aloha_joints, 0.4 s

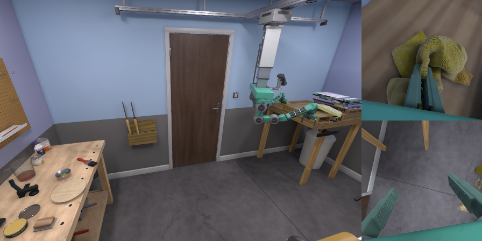R joints 6 0 86 41 141 150 -113, 540 -207 1239, 22 33 -92, 84 -54 1, 104. L joints 41 33 37 43 151 84 -17, 573 759 1179, 45 50 -74, 74 -67 0, 5. Torso joints 419. Base. Camera -441 -2218 1989, -25 88 -40, 96 27 0
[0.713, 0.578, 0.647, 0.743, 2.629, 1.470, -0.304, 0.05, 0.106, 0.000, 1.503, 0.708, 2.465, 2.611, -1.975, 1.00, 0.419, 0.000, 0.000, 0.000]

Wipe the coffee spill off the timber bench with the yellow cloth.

[0.712, 0.585, 0.647, 0.738, 2.620, 1.476, -0.296, 0.44, 0.106, -0.001, 1.503, 0.708, 2.465, 2.611, -1.975, 1.00, 0.419, 0.000, 0.000, 0.000]
